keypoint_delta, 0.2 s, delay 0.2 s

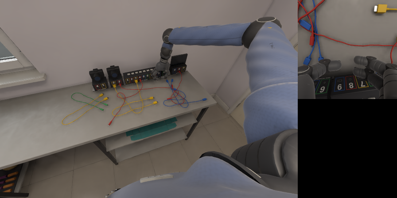R 91 642 790, -11 99 7, -98 -9 -19, 27, tips 0 -25 159, 15 24 160, -15 24 160. Base. Head -19 49. Camera 719, 0 76 65, 100 0 0

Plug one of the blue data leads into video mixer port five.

R591510531506499506496498512t500500500i500500500m500500500 B500500500
